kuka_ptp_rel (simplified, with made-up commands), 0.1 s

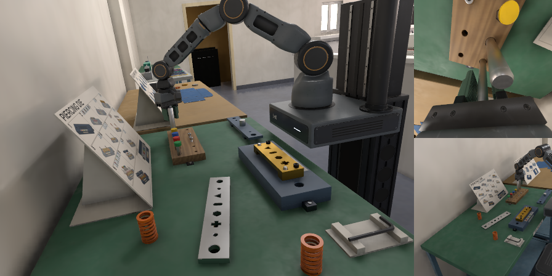R joints 21 48 80 0 53 39, 565 -200 93, -1 0 -100, 87 50 -1, 28. Torso joints 569. Base. Camera 592 870 371, -14 -93 -34, -98 19 -11

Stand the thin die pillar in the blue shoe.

GRIP(0.0)
